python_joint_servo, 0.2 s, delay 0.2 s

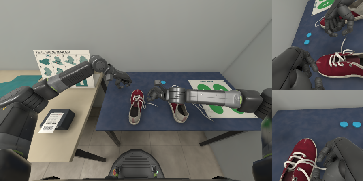R joints 84 49 -102 121 36 -48 121, 460 -74 115, 1 63 -78, 96 -22 -16, 6, tips 18 32 107, 18 62 108, 6 44 74, -9 40 66, -22 39 60. L joints 76 38 -72 95 87 -63 -8, 502 72 167, -7 -4 -100, -47 88 0, 4, tips 17 -33 106, 18 -62 108, 6 -43 74, -10 -41 66, -21 -39 60. Torso joints 274. Base. Head 0 46. Camera 100 -1 601, 66 0 -76, 0 -100 0
right.servo_j([1.461, 0.864, -1.785, 2.103, 0.628, -0.832, 2.113])
right.gripper.move(0.006)
right.move_thumb(0.018, 0.032, 0.107)
right.move_index(0.018, 0.062, 0.108)
right.move_middle(0.006, 0.044, 0.074)
right.move_ring(-0.009, 0.040, 0.066)
right.move_little(-0.022, 0.039, 0.060)
left.servo_j([1.328, 0.663, -1.248, 1.656, 1.519, -1.093, -0.146])
left.gripper.move(0.004)
left.move_thumb(0.017, -0.033, 0.106)
left.move_index(0.018, -0.062, 0.108)
left.move_middle(0.006, -0.043, 0.074)
left.move_ring(-0.010, -0.041, 0.066)
left.move_little(-0.021, -0.039, 0.060)
torso.move(0.274)
base.move(0.000, 0.000, 0.000)
head.move(-0.001, 0.800)

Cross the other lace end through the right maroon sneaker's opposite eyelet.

right.servo_j([1.320, 0.752, -1.750, 2.075, 0.460, -0.962, 2.395])
right.move_thumb(0.018, 0.033, 0.106)
right.move_index(0.018, 0.062, 0.107)
right.move_ring(-0.009, 0.039, 0.065)
right.move_little(-0.021, 0.039, 0.059)
left.move_thumb(0.017, -0.034, 0.106)
left.move_middle(0.006, -0.043, 0.073)
